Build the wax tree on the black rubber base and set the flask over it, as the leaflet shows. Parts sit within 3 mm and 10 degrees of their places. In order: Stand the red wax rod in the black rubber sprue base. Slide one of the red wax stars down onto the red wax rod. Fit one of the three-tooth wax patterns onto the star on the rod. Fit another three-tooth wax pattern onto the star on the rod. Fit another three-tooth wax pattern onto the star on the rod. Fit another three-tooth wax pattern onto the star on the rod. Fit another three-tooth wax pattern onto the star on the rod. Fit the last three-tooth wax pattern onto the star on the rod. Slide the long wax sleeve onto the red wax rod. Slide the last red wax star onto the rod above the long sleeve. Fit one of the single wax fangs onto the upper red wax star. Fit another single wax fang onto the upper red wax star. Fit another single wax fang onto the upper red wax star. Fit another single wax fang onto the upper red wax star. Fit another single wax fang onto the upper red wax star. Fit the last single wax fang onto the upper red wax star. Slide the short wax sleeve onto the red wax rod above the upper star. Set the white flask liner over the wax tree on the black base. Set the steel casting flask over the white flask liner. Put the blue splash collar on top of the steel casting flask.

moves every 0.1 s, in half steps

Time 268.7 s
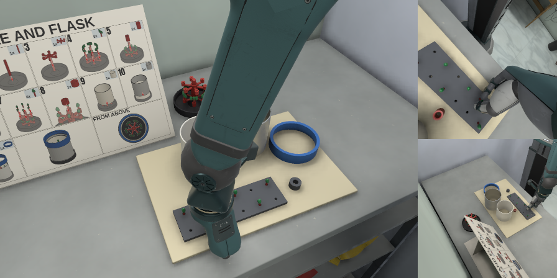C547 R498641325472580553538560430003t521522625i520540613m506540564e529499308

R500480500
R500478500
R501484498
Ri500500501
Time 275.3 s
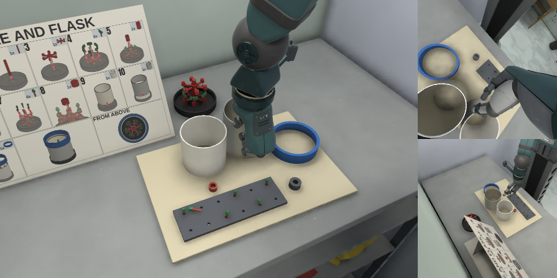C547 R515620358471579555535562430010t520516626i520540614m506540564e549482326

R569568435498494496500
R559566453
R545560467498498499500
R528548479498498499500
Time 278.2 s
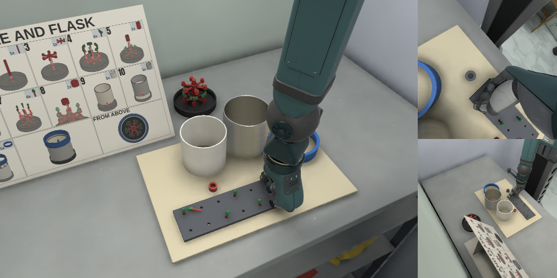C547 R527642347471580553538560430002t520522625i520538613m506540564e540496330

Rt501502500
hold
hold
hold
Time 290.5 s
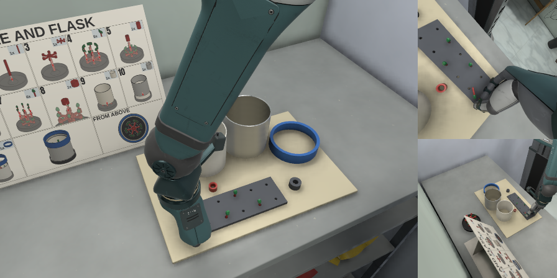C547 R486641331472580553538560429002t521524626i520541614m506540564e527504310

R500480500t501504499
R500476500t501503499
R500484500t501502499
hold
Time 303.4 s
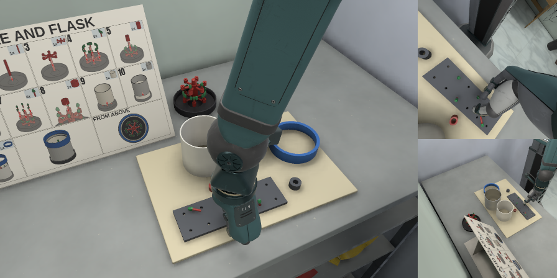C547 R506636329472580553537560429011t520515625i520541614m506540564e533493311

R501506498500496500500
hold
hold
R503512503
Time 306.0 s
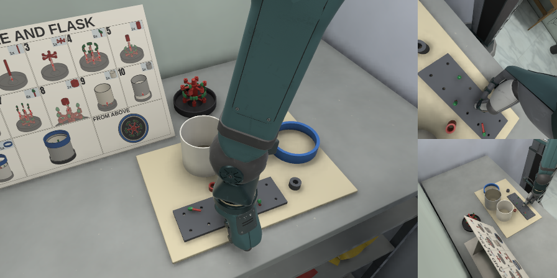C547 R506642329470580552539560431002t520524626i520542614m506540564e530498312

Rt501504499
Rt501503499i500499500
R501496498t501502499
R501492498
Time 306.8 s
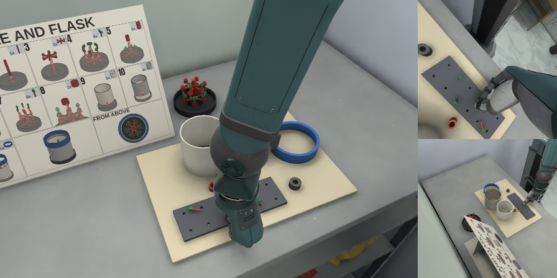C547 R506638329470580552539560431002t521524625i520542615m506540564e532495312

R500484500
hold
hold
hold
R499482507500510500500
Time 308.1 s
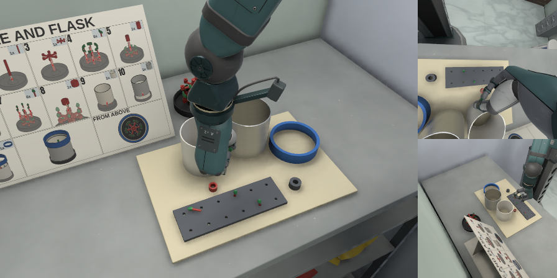C547 R504618352525580555462560430002t521524625i520542615m506540564e542485320

R486470577499592504500
R491476578499592504500
R492480579499592504500
R494484577499590504500
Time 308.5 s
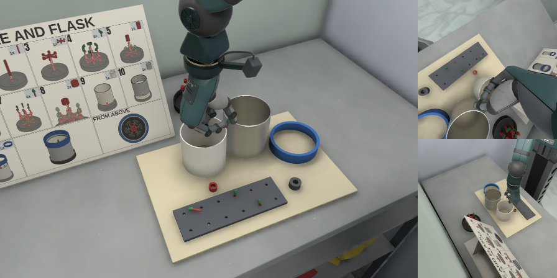C547 R503613367551581527425558469002t521524625i520542615m506540564e545488329

R494488577498592506500
R495494576498592506500
R496496577498592506500
R496500577499590507500
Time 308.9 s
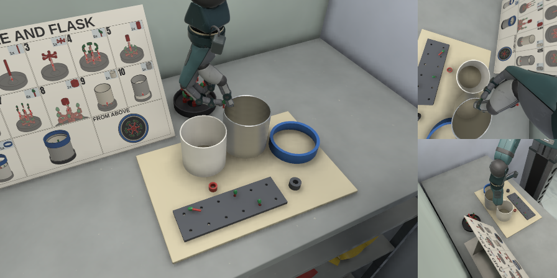C547 R503612380555583494418556516002t521524625i520542615m506540564e548494338

R498502576499590507500
R499504574498592506500
R499506574496592507500
R499508571498590509500
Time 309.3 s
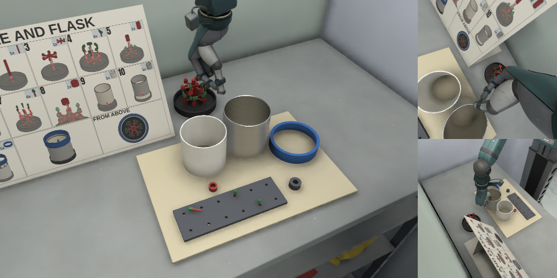C547 R501613396532585457448553567002t521524625i520542615m506540564e551501346

R500510567498590509500
R501512562498592509500
R503514559498592509500
R504516558498592509500
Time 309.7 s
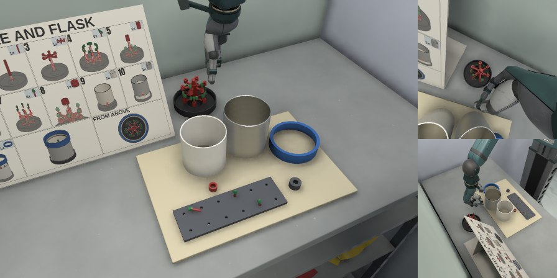C547 R500616408494584447497553585002t521524625i520542615m506540564e554508352

R503518554495590509500
R501520550495588509500
R500524544497584510500
R501526537498574509500
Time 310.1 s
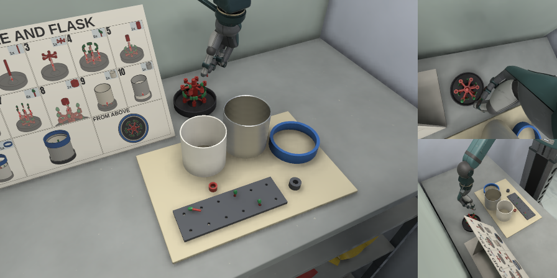C547 R499620419458581460544557570002t521524625i520542615m506540564e555515355

R500526531498560506500
R499530520499542504500
R500530513499526504500
R501518506
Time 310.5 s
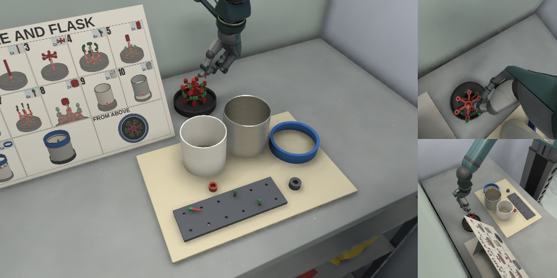C547 R498626423446580472559559555002t521524625i520542615m506540564e555521357

hold
R500500500500500500500
hold
hold
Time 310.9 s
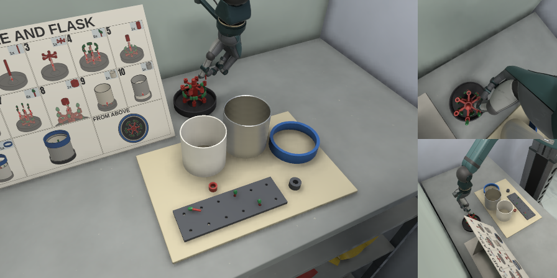C547 R498626423446579472559559554002t521524625i520542615m506540564e555522357

R497504500502502501500
R497508500502506501500
R498510499
R498510499
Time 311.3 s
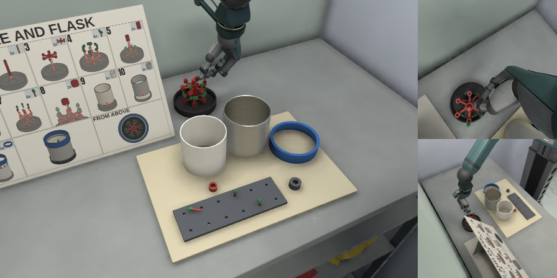C547 R498628423445579474560560553002t521524625i520542615m506540564e555523357

R501510498
R501510498
hold
R500502500
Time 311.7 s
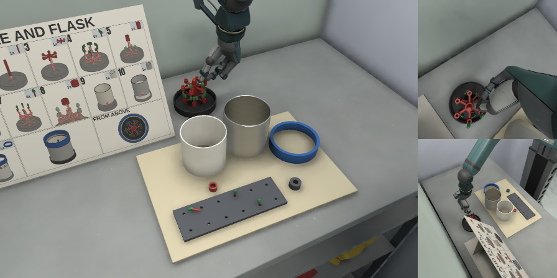C547 R498629423445579474560560553002t521524625i520542615m506540564e555524357

hold
hold
hold
R503500497500512503500
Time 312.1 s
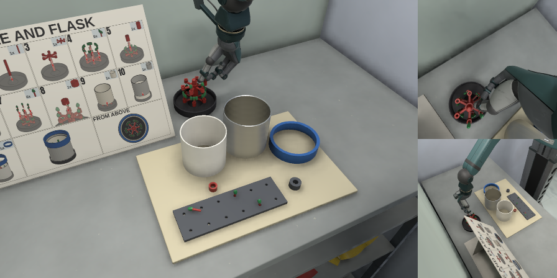C547 R498629423444579474561560553002t521524625i520542615m506540564e555524357

R505500491499526504500
R505500484497534503500
R504500483495536503500
R503502484495538503500
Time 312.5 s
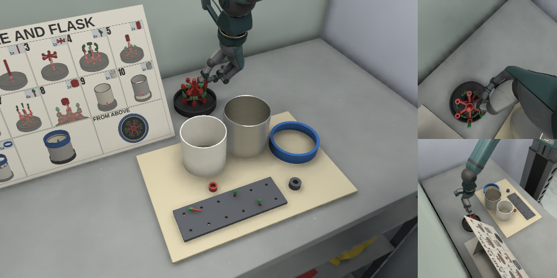C547 R498629421437577487570562535002t521524625i520542615m506540564e555520356

R503502484495538503500
R501500483493538502500
R498500483493538502500
R495500483493538502500
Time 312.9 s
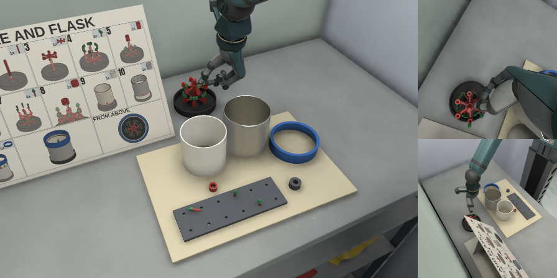C547 R498630418435576503575565512002t521524625i520542615m506540564e553517355

R494498485494540501500
R494498485493540499500
R494500485493538499500
R493500484493538499500
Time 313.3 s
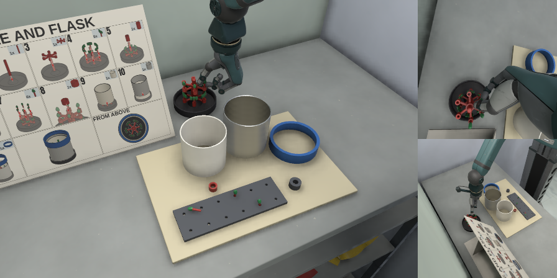C547 R497629415437576518575565487002t521524625i520542615m506540564e552516353

R491500485494538498500
R492500488494532498500
R494500492494524498500
R495498496497514497500
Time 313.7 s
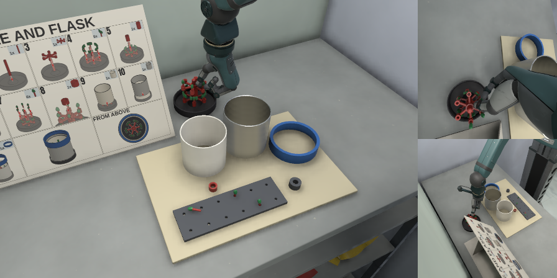C547 R496629413443578527571563468002t521524625i520542615m506540564e550517351

hold
hold
hold
hold
Rt502495500i500499500
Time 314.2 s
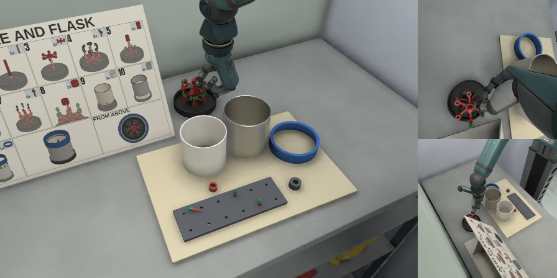C547 R496629413444578528571563468002t521524625i520542615m506540564e549517351

Ri500499500
Rt503495500i500500499
Rt501496500i500501500
Rt498496500i500501500
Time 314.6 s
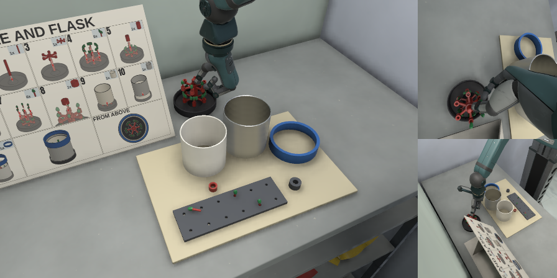C547 R496629413444578528571563468007t524519625i520541614m506540564e549517351

Rt497496500
hold
hold
hold
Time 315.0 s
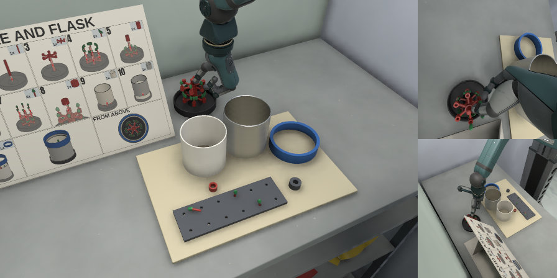C547 R496629413444578528571563468011t521515625i520542615m506540564e549517351

Rt499500500
hold
hold
hold
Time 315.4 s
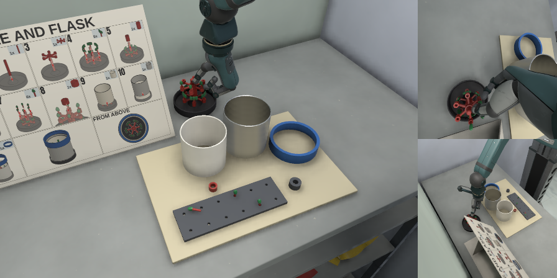C547 R496629413444578528571563468011t520515625i520542615m506540564e549517351

hold
hold
R501500498502502501500t500502499
R504496498
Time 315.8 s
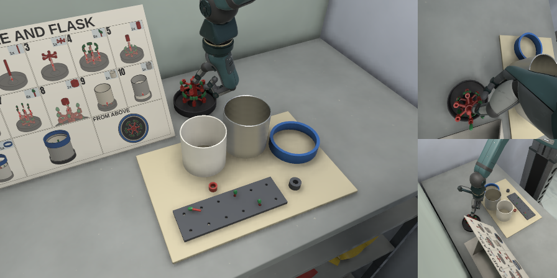C547 R496629413444578528571563467011t520516625i520542615m506540564e549517351

R504490498500500500500
R504482498t500501500
R503470497500496500500
R504460495500490500500
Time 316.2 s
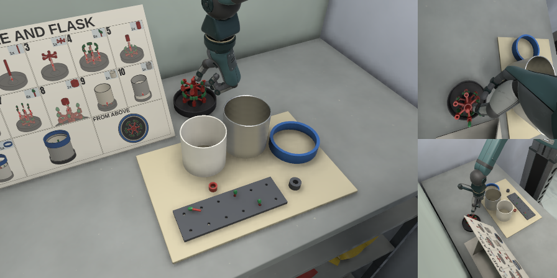C547 R496626413443578528571563468009t520518625i520542615m506540564e550513351

R512460489501470498500
R522466479500448497500
R526472472500428497500
R527478467501416496500
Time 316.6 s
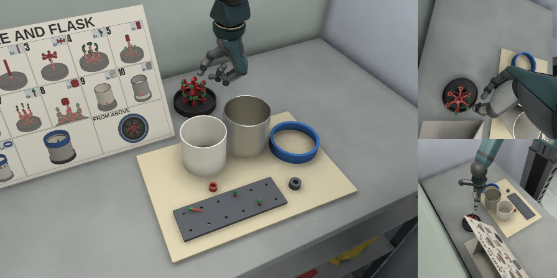C547 R500618408438578508578562494009t520518625i520542615m506540564e553503349

R528482466503410497500
R525484466503408497500
R522486464501406496500
R518488463501406496500
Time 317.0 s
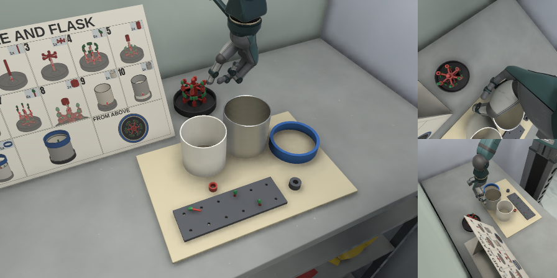C547 R505615399448580470566560545009t520518625i520542615m506540564e557496348

R515490463503406497500
R510490462501406498500
R507490459501406498500
R506492458500406497500
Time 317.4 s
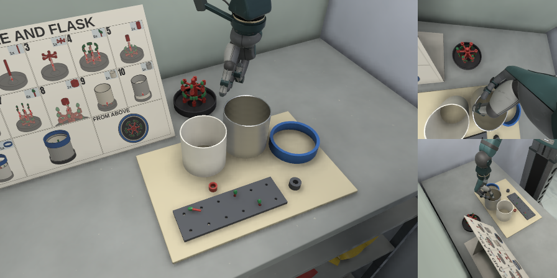C547 R509613390480581445523559578009t520518625i520542615m506540564e557492346

R504494457500406497500
R503496456501406498500
R500498453501406498500
R499500450501406498500
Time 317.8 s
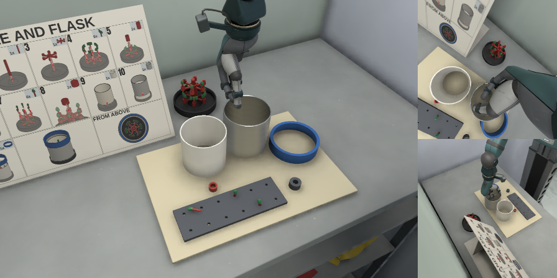C547 R511612381520582446470558576009t520518625i520542615m506540564e555490342

R499504450500406497500
R501506449500406497500
R500508446500406497500
R502510444501406498500
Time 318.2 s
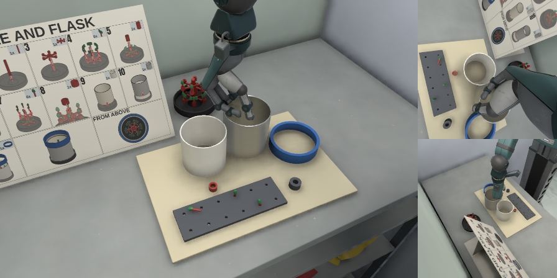C547 R512613371551581472429558540009t520518625i520542615m506540564e551488337

R504512444501408498500
R507514444500406497500
R510516444500406497500
R511520442500406497500
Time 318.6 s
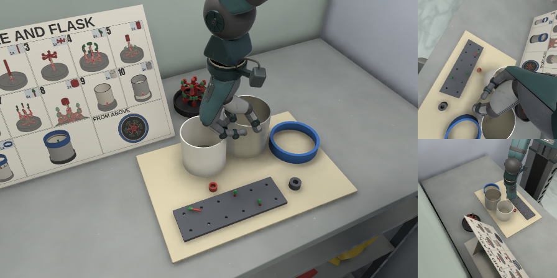C547 R514616361558581511421559487009t520518625i520542615m506540564e548486330

R514520445500408497500
R516522446500408497500
R519524448500406500500
R522526451500406500500
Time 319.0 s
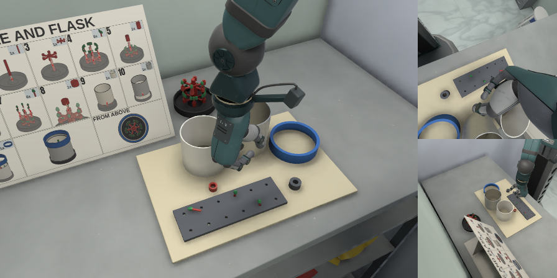C547 R516621350539580546447560440009t520518625i520542615m506540564e545484324

R524528452498406499500
R524530455500408497500
R526532459500410500500
R525534463500414500500
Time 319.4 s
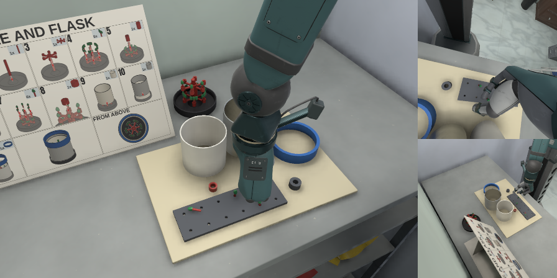C547 R519627341502580560497560420009t520518625i520542615m506540564e542485320

R521536471500424500500
R516536477500438500500
R513536485498456499500
R508532491500474500500
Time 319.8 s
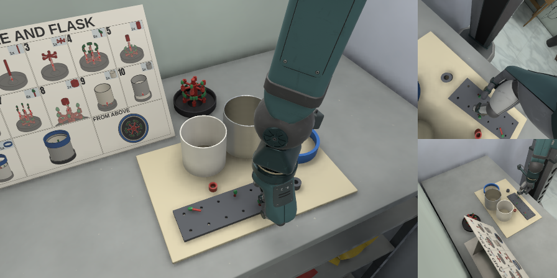C547 R522634336477580556531560426009t520518625i520542615m506540564e539489319

R504520495500488500500
hold
hold
hold
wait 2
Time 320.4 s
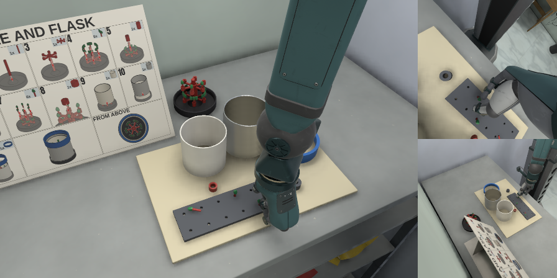C547 R522637335472580553537560429008t520518625i520541614m506540564e537491319

hold
hold
hold
Ri500498499
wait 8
R500512500500502500500
R498524499500506500500
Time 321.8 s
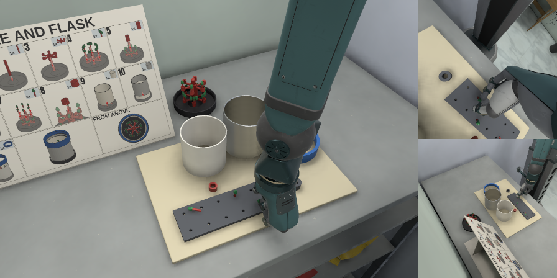C547 R522639335473580554536560429008t520518625i520540614m506540564e537492320

R498526499
R500520500
R500510500
R499504502
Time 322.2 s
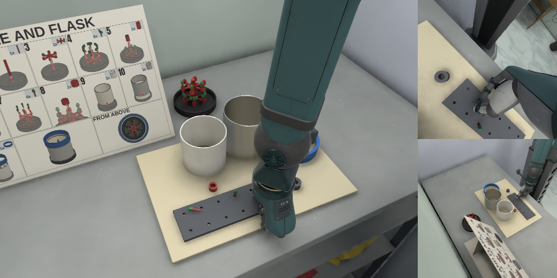C547 R522642335474580554535560428008t520518625i520540614m506540564e535496320

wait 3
Rt499502500
hold
hold
Rt500502500
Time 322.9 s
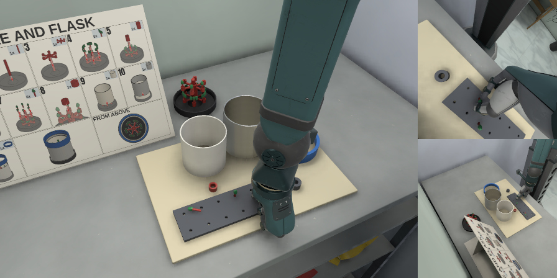C547 R522643335474580554535560428006t520519625i520540614m506540564e535496320

Rt500502500
hold
Rt500502500
Rt500502500
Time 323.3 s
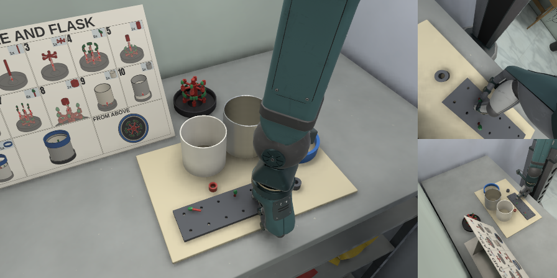C547 R522642335474580554535560428004t520521625i520540614m506540564e535496320

hold
Rt501502500
Ri500499500
hold
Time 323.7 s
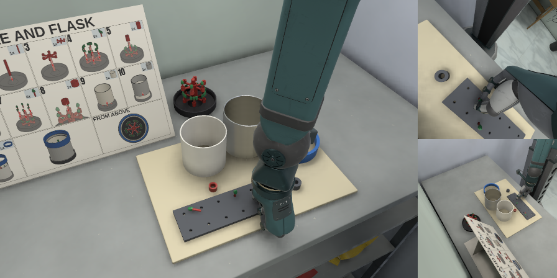C547 R522642335474580554535560428004t520522625i520540614m506540564e535496320

hold
hold
hold
R502496501i499498499
R502492501
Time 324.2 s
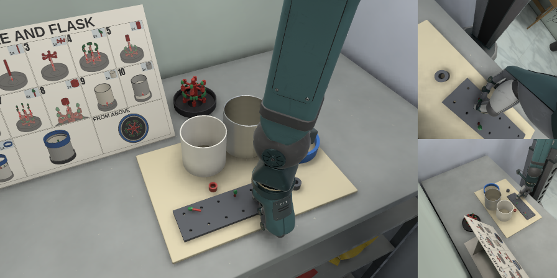C547 R522642335474580554535560428004t520522625i521540614m506540564e535496320

R500488500
R500484500
R500480500
R500478500
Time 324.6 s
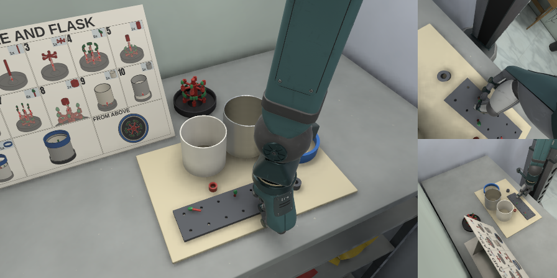C547 R522639335474580554535560428003t520522625i520539614m506540564e536493320

R501484498
hold
hold
hold
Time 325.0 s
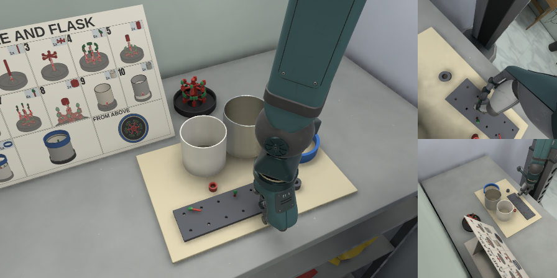C547 R522637335474580554535560428003t520522625i520539614m506540564e537491319

R496484507500510500500
R493466515500522500500
R486454527500540500500
R480452540500556500500
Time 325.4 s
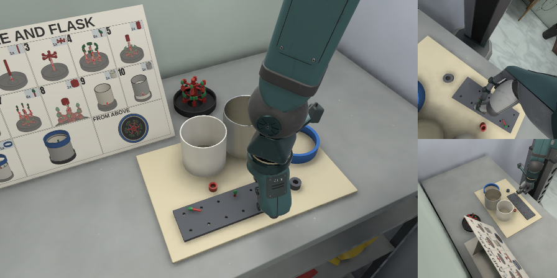C547 R520630340486580559519560422003t521522625i520539614m506540564e540487319

R473452552502572501500
R471452561500584503500
R470456568500590503500
R472460572499590502500
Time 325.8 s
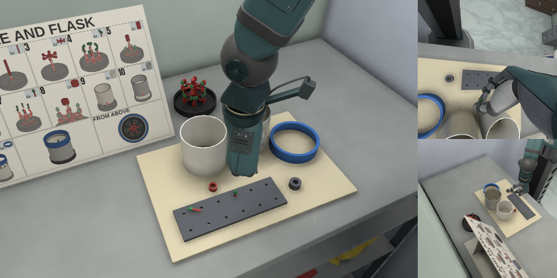C547 R516620353521580557470560426003t521522625i520539614m506540564e545483323

R473464574499590502500
R475468572499592502500
R478474575500592503500
R479478576500592503500
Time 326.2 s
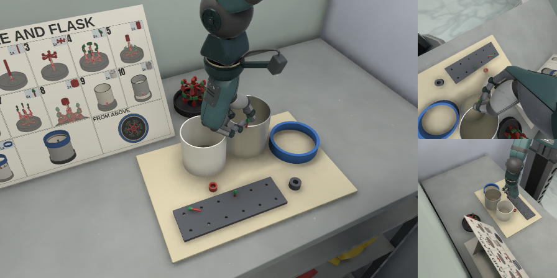C547 R512614367551580531430560460003t521522625i520539614m506540564e548486330

R484482577499592502500
R485486575499592502500
R488490575500592503500
R488494575500592503500
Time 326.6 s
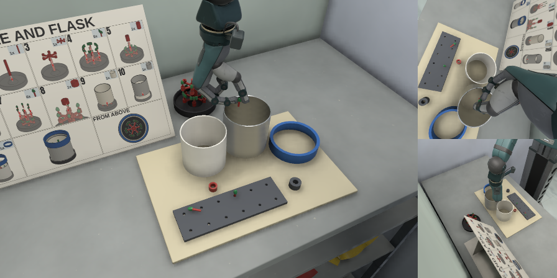C547 R509611382558581492420559513003t521522625i520539614m506540564e550492339

R492500573499592502500
R491504571499592502500
R493506569500592503500
R494508567500590503500
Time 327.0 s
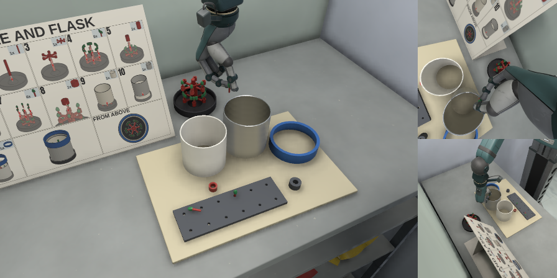C547 R507612395540581457445559559003t521522625i520539614m506540564e552501347

R495512563500592503500
R493514559500592503500
R493516556500592503500
R493516553499592502500
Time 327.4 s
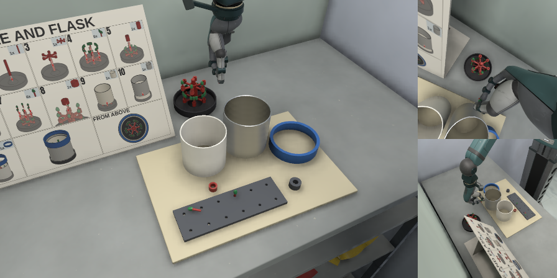C547 R504615407504581441493559581003t521522625i520539614m506540564e554510353

R495516550499592502500
R492518548500590503500
R490520544500588503500
R488524540499586502500
